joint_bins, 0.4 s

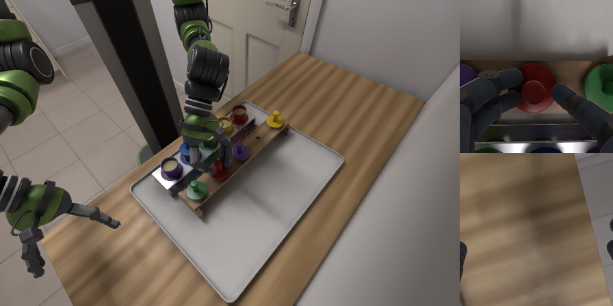R joints 9 21 81 41 -97 67, 650 -230 955, 35 2 -94, 21 -98 6, 126, tips 0 -75 146, 12 74 147, -12 74 147. L joints -11 4 100 27 -68 108, 589 105 949, 38 12 -92, 31 -95 0, 27, tips 0 22 145, 12 -21 147, -12 -21 147. Torso joints 735. Camera 896 26 1424, -56 21 -80, 40 91 -4

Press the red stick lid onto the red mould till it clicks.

128 128 128 128 128 128 255 128 128 128 128 128 128 128 128 128 128 128 128 128 128 128 31 128 124 128 128 133 128 128 134 128 128
